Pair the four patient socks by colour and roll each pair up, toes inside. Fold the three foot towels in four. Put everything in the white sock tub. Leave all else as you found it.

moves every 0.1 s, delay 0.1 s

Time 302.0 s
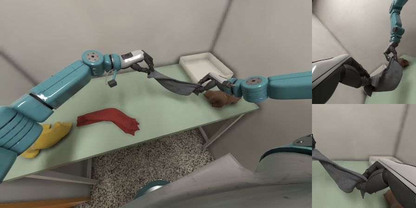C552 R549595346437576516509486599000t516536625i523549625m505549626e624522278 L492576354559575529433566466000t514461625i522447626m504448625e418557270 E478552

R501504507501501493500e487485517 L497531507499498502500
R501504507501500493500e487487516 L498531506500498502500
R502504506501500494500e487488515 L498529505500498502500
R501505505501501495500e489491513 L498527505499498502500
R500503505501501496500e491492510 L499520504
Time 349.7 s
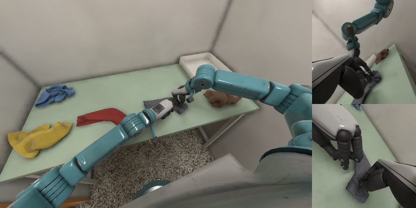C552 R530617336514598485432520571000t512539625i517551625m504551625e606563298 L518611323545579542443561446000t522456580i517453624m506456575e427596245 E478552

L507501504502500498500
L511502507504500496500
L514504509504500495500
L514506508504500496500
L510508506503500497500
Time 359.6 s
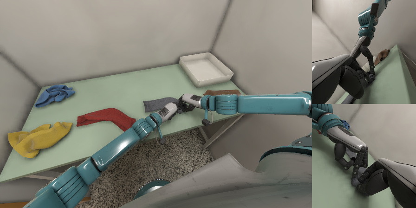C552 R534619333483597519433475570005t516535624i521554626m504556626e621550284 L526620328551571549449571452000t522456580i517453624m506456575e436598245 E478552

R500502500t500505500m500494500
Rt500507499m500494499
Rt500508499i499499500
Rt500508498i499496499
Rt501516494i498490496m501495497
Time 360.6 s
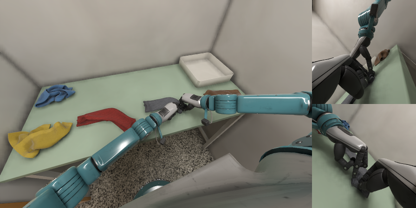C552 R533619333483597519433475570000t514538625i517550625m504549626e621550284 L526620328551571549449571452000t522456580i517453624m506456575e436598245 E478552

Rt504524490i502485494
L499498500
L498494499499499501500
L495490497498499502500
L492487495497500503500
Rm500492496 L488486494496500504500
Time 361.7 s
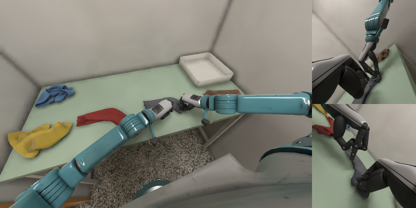C552 R533619333483597519433475570000t515539625i521548625m503548625e621550284 L517611322544579542443561445000t522456580i517453624m506456575e427596244 E478552

L492500496499500502500
hold
L499500500
hold
L500500500
R500500500
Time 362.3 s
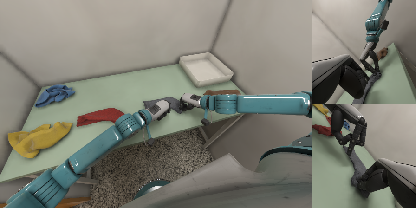C552 R533619333483597519433475570000t515539625i521548625m503548625e621550284 L514610321542581541442559444000t522456580i517453624m506456575e423595244 E478552

R499498501498500498500
R498495502496500497500
R496492503494500495500
R496490503492500492500
R495490503490499490500m502493496
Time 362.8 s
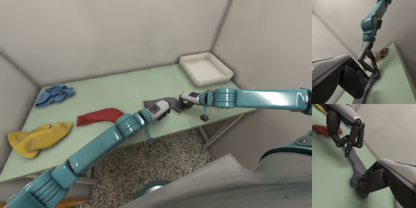C552 R533617334489599512432483572000t515539625i521548625m503548625e620551285 L514610321542581541442559444000t522456580i517453624m506456575e423596244 E478552

R494491504489499490500
R493492505488498489500
R494493505489498489500m500492496
R494495505489497489500
R494496505489496489500
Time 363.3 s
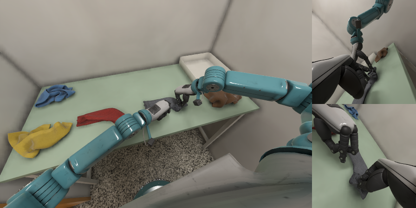C552 R531612335508599493429511570000t516539625i522548625m505548626e613557293 L514610321542581541442559444000t522456580i517453624m506456575e423596243 E478552

R493497506490495490500
R494498506492496491500
R496499504494497493500
R497499502496498495500
R499500501
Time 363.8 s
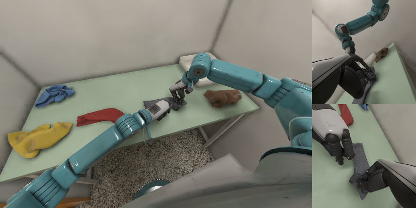C552 R529611337525595479428532561000t516539625i522548625m504548626e601562303 L514610321542581541442559444000t522456580i517453624m506456575e423596243 E478552

hold
R500500500500500500500
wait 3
R499500501499499499500
R498500502497499497500
R496501503495498494500
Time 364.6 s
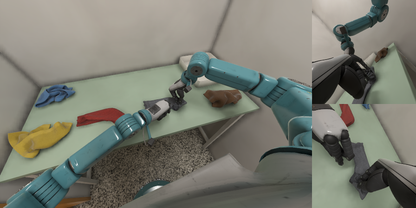C552 R528611337527594478428535560000t516539625i522548625m504548626e599563304 L514610321542581541442559444000t522456580i517453624m506456575e423596244 E478552

R495501503493498491500
R494502504492497490500
R493502505491497489500
R492502505491497489500
R492502505492496488500
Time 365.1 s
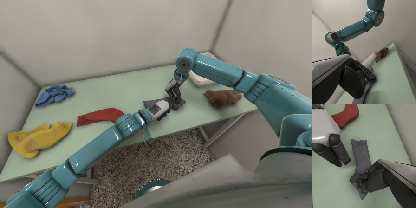C552 R526611339541585468432553552000t516539625i522548625m504548626e587564311 L514610321542581541442559444000t522456580i517453624m506456575e423596243 E478552

R492503504492496488500
R492503504492496488500
R491505505492496489500
R491506505493496489500e467492509
R492506504493496489500e468488509
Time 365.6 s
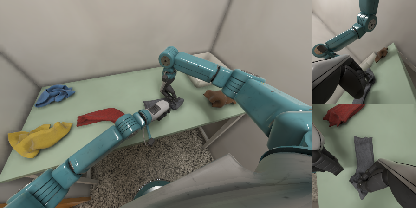C552 R523612341560569459443573538000t515539625i522548625m504548626e569564317 L514610321542581541442559444000t522456580i517453624m506456575e423596243 E478552

R493506504494496490500e470489507
R494506504496497493500e476493504
R496503503498498495500e483494503
R498501501
hold
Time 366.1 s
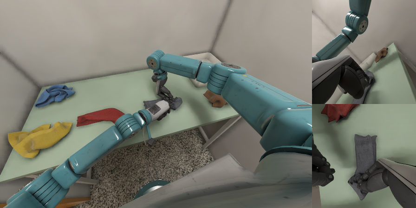C552 R520615343573554457454584527000t515539625i522548625m504548626e556559320 L514611321542581541442559444000t522456580i517453624m506456575e423596243 E478552

R500501500500500500500
hold
R500500500
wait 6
R498500500500499500500 L498500501499499500500
R496501501500498500500 L496499501499497500500
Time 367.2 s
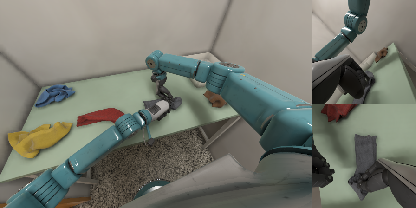C552 R519615343573553458454585527000t515539625i522548625m504548626e555559320 L514610321542581541442559444000t522456580i517453624m506456575e423596244 E478552

R493501501500497500500 L494499502499495500500
R491501501500496500500 L492499503499493500500
R490500502500495500500 L490499504499491501500
R490500502500495500500 L489498504499491501500
R490500502500495500500 L489498503499491501500
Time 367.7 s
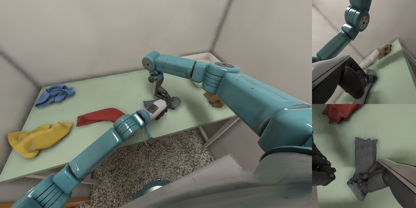C552 R516615344576553462452585524000t515539625i522548625m504548626e551559320 L510610322537582543447557437000t522456580i517453624m506456575e425599240 E478552

R490501502500495500500 L490499503499492501500
R492501502500496500500 L493499502500494500500
R495500501 L495499502500496500500
R498500500500499500500
hold
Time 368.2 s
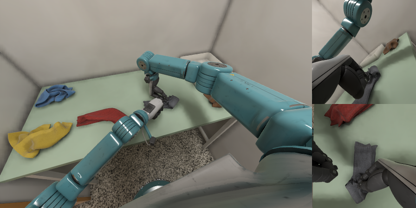C552 R512615345578553467451585520000t515539625i522548625m504548626e545559319 L505609324531583547455556431000t522456580i517453624m506456575e428602236 E478552

L500500500500499500500
hold
hold
hold
R501499500500501501500 L501500499
